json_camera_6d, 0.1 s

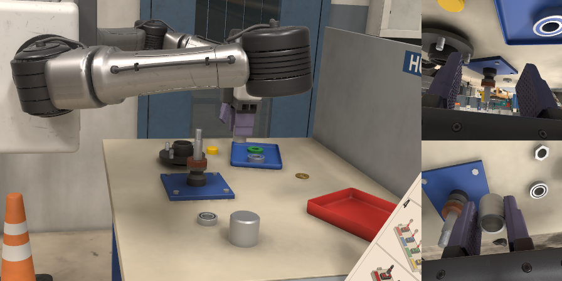R 65 -27 1181, -6 96 28, 22 29 -93, 28. L 69 -58 1533, -29 93 -25, 90 17 -40, 62. Base. Camera 471, 6 -96 -28
{"right": {"position": [0.065, -0.027, 1.181], "rotation": [0.973, -0.006, 0.233, 0.225, 0.287, -0.931], "gripper": 0.028}, "left": {"position": [0.069, -0.058, 1.533], "rotation": [0.329, 0.337, 0.882, 0.900, 0.171, -0.401], "gripper": 0.062}, "base": [0.000, 0.000, 0.000]}

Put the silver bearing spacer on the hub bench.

{"right": {"position": [0.101, 0.003, 1.156], "rotation": [0.973, -0.008, 0.232, 0.224, 0.285, -0.932], "gripper": 0.000}, "left": {"position": [0.105, -0.060, 1.553], "rotation": [0.134, 0.445, 0.886, 0.972, 0.114, -0.204], "gripper": 0.062}, "base": [0.000, 0.000, 0.000]}
